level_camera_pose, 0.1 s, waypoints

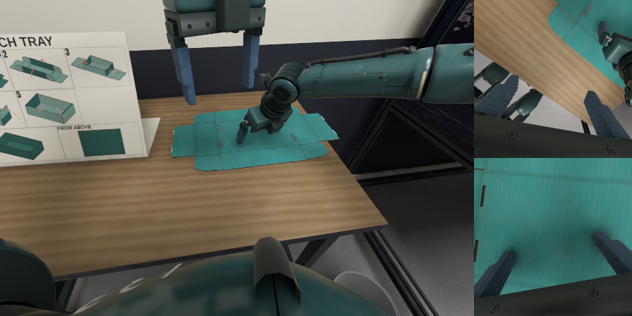R 61 358 454, -21 90 38, 88 0 48, 110. L -24 130 278, -1 100 -2, 83 2 55, 90. Base. Head 8 46. Camera 1177, 0 72 70, 100 0 0
R515590363479590538588500548110 L494532319499600498583502555090 B500500500 E500500

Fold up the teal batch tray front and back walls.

R516590353480591537588500548110 L488542325499600497561503579090 B499500500 E499499
